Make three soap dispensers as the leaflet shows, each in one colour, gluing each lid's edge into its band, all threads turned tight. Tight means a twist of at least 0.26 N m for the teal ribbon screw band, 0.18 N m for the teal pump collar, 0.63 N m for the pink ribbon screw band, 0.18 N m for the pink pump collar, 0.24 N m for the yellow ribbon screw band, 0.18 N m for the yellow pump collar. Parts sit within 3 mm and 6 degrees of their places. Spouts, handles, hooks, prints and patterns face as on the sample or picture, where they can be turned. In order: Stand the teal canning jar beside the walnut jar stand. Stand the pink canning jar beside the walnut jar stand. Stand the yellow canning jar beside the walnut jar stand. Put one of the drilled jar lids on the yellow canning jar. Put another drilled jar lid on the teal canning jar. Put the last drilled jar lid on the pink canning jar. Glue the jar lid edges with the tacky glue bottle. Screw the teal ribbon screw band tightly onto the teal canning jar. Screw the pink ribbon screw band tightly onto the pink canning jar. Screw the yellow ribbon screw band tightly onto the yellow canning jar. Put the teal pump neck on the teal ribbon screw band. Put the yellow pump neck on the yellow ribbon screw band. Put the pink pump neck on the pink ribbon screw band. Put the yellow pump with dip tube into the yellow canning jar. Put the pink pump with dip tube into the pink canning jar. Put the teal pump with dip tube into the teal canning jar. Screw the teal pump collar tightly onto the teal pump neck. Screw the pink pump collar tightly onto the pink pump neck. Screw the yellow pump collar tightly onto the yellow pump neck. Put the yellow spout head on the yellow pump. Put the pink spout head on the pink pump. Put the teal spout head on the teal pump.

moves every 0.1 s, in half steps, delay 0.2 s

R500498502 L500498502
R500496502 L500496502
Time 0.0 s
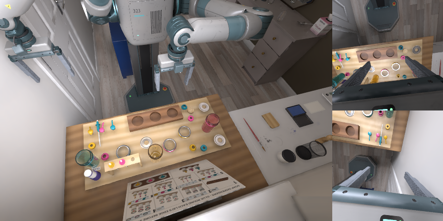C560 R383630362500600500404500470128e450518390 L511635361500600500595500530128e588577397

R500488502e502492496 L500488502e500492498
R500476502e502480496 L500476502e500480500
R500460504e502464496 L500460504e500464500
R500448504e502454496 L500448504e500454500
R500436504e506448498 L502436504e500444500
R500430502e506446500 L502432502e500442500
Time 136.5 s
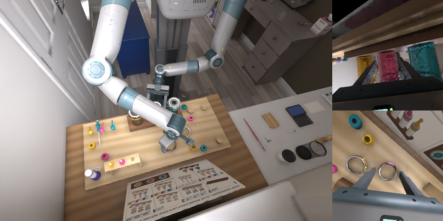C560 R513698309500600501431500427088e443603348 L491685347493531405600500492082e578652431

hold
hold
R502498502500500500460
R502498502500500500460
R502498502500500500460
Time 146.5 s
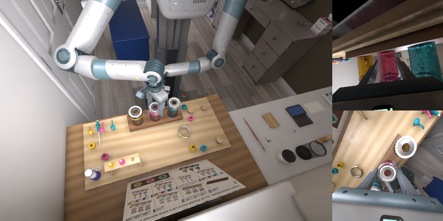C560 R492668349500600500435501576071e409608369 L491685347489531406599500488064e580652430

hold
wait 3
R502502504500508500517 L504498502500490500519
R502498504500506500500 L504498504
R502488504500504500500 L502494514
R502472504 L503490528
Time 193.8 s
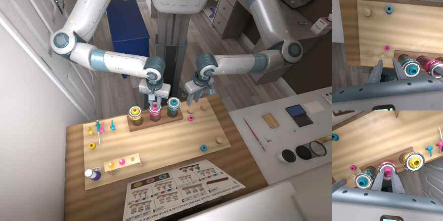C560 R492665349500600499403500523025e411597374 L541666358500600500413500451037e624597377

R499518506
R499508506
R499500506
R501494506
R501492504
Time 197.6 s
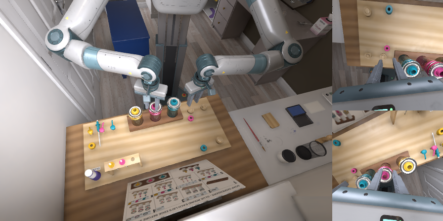C560 R487658342500600500403500525037e408593373 L541666358500600501413500451037e624597377

R429482386500508500500
R429488384498508500500
R429494384498508500500
R429496384498508500500
R429498384498508500500e528476476
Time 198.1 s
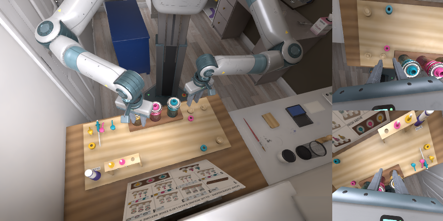C560 R473654319500600501405500530037e406586371 L541666358500600501413500451037e624597377

R429498384498508500500
R429498384498508500500
R429498386496508501500
R435498391496508501500
R438498398496508503500
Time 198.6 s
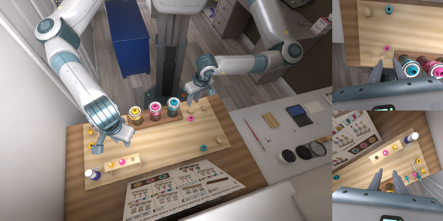C560 R459654295501600501407500536037e411581367 L541666358500600501413500451037e624597377

R451498422
R466498446
R482496471
hold
R498496498
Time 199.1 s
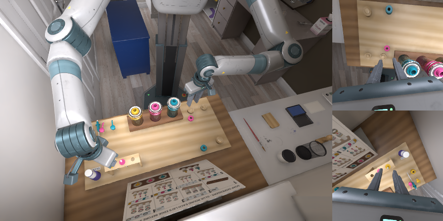C560 R448654278501600501408500539037e423577360 L541666358500600501413500451037e624597377

hold
hold
hold
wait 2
R503496505
hold
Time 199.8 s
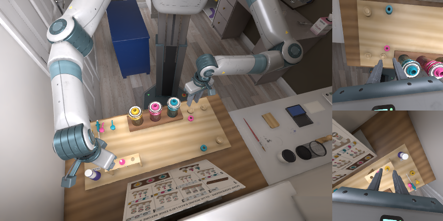C560 R448654276500600500408500539037e425576359 L541666358500600501413500451037e624597377

hold
R501496504
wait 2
R501510504500502500495
R501526506
R501548506
R501560506
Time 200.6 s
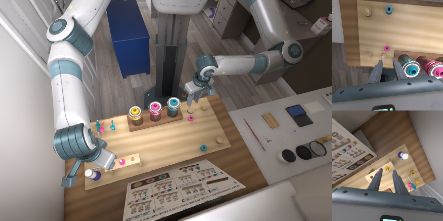C560 R448654276500600500408500540032e425576359 L541666358500600501413500451037e624597377

R501558506
R501544506
R501526504
hold
hold
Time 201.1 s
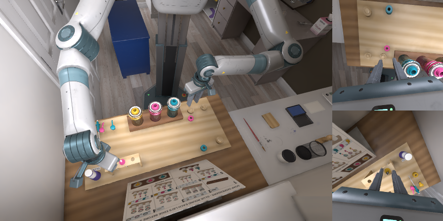C560 R448664277500600500408500540032e429581359 L541666358500600501413500451037e624597377

hold
hold
R501496504500498500468
hold
hold
hold
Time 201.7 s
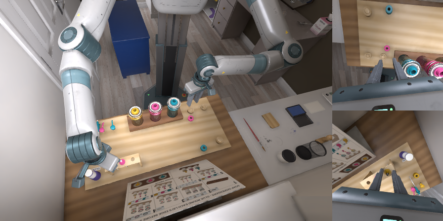C560 R448666277500600500408500540030e430582359 L541666358500600501413500451037e624597377

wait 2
R501490506
R501478506
R501456504
R501432504e485466495
R501416504e481458496
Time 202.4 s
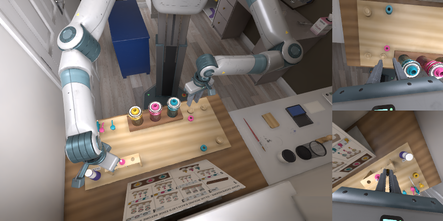C560 R448665277500600500408500539010e430582359 L541666358500600501413500451037e624597377

R501406506e482452491
R499402506
R501402504
R499402504
R501402504
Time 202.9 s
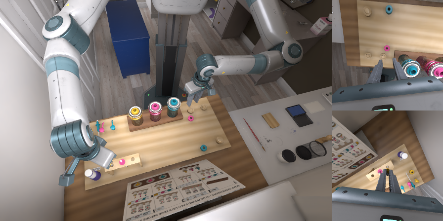C560 R448648277500600500408500539010e423574359 L541666358500600501413500451037e624597377

R504406509
R506408517
R511426543
R519446574e442492524
R528470607e422508539
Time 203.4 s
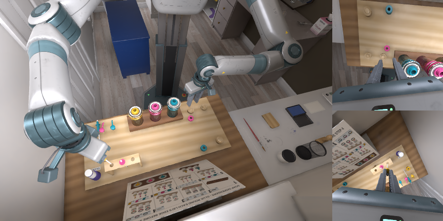C560 R448630278500600500408500540010e420566359 L541666358500600501413500451037e624597377

R535484628e421518543
R537492639e424520546
R540494643
R540494645
R542494644
